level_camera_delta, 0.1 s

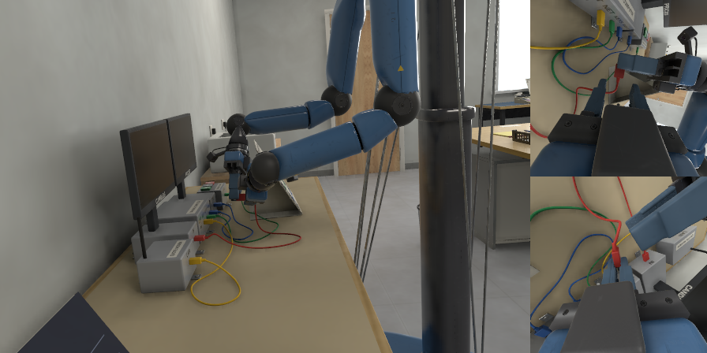R -114 292 1194, -11 86 -49, -18 -50 -85, 10. L -68 276 1148, -25 45 86, 10 -87 49, 44. Base. Camera 411, -2 20 98, 100 9 0

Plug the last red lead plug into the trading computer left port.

R500500500500500500490 L495506511500501500500 B500500500
